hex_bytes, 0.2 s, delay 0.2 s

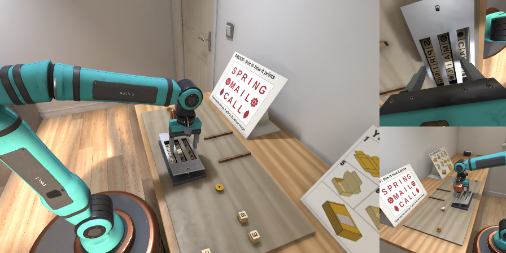R -37 532 603, -10 99 -3, -94 -10 -32, 83. Camera 1419, -1 58 81, 100 2 0

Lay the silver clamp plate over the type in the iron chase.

8027FE8228008008005C3
